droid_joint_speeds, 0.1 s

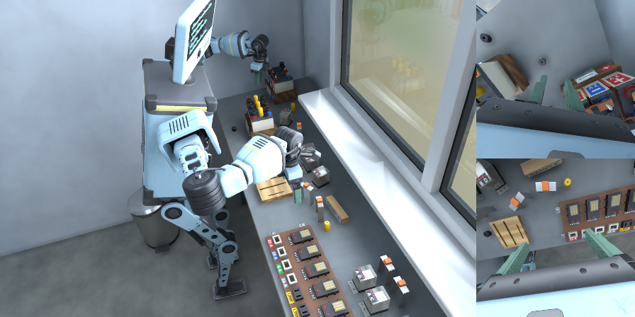R joints 30 104 -6 125 105 -85 32, 332 -436 204, 0 1 -100, 0 -100 -1, 110. L joints 105 65 -83 103 -88 102 -4, 441 387 152, -13 5 -99, 67 74 -5, 35. Torso joints 466. Base. Camera 96 -1275 1113, 7 76 -65, 96 -22 -15

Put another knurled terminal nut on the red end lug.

[0.00, 0.00, 0.00, 0.01, 0.00, 0.00, 0.01, 0.00, -0.38, 0.00, -0.15, 0.34, -0.17, -0.29, 1.46, 0.68, 0.000, 0.000, 0.000, 0.00]
